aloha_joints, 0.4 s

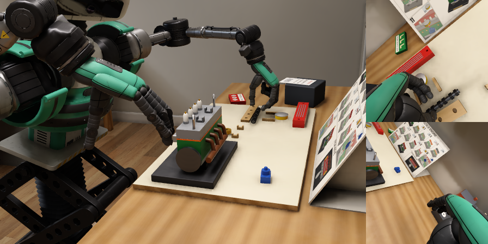R joints 128 93 -82 107 107 -83 -12, 459 -397 1027, 0 1 -100, 87 50 1, 96, tips 15 -12 123, 21 106 124, 4 106 125, -13 107 122, -28 104 102. L joints 120 75 -101 106 84 -76 33, 523 338 860, -32 -1 -95, -95 -2 32, 22, tips 15 -28 125, 24 -65 125, 6 -65 125, -10 -40 66, -22 -39 59. Torso joints 142. Base. Camera 759 -907 1256, -35 87 -34, 93 36 -6
[2.090, 1.302, -1.771, 1.848, 1.471, -1.322, 0.583, 0.23, 0.015, -0.028, 0.125, 0.024, -0.065, 0.125, 0.006, -0.065, 0.125, -0.010, -0.040, 0.066, -0.022, -0.039, 0.059, 2.239, 1.629, -1.435, 1.872, 1.870, -1.452, -0.208, 1.00, 0.015, -0.012, 0.123, 0.021, 0.106, 0.124, 0.004, 0.106, 0.125, -0.013, 0.107, 0.122, -0.028, 0.104, 0.102, 0.142, 0.000, 0.000, 0.000]

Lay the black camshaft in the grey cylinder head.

[2.083, 1.307, -1.774, 1.858, 1.459, -1.315, 0.599, 0.23, 0.015, -0.028, 0.124, 0.024, -0.065, 0.125, 0.006, -0.065, 0.126, -0.010, -0.040, 0.066, -0.021, -0.039, 0.059, 2.239, 1.629, -1.435, 1.872, 1.870, -1.452, -0.208, 1.00, 0.015, -0.012, 0.123, 0.021, 0.106, 0.124, 0.004, 0.106, 0.125, -0.013, 0.107, 0.122, -0.028, 0.104, 0.102, 0.142, 0.000, 0.000, 0.000]
